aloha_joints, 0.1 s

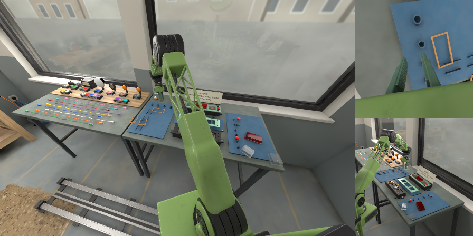R joints -5 50 78 -4 72 123, 924 53 869, -33 -10 -94, -85 45 26, 33. Torso joints 546. Base. Head -16 42. Camera 20 172 1474, 71 -20 -67, -28 -96 0
[-0.080, 0.864, 1.363, -0.073, 1.264, 2.138, 0.32, 0.546, 0.000, 0.000, 0.000, -0.279, 0.735]

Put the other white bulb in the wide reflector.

[-0.098, 0.916, 1.231, -0.066, 1.236, 2.392, 0.32, 0.546, 0.000, 0.000, 0.000, -0.280, 0.735]
